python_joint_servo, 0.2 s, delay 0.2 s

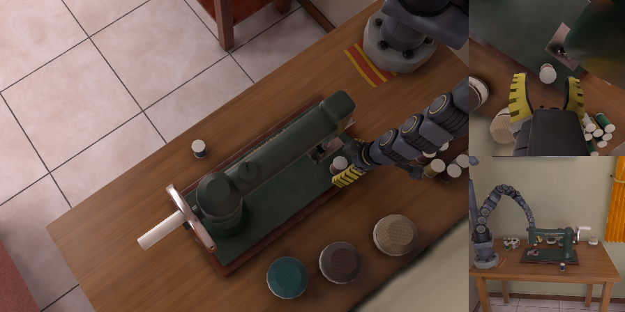R joints -5 14 -25 28 38 10 86, 364 47 68, 6 -32 -94, -99 -17 0, 57. Camera 693 37 941, -24 -20 -95, -56 83 -4
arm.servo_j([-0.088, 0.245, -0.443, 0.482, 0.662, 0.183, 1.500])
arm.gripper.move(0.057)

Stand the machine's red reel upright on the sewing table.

arm.servo_j([-0.053, 0.272, -0.444, 0.481, 0.657, 0.154, 1.499])
arm.gripper.move(0.055)
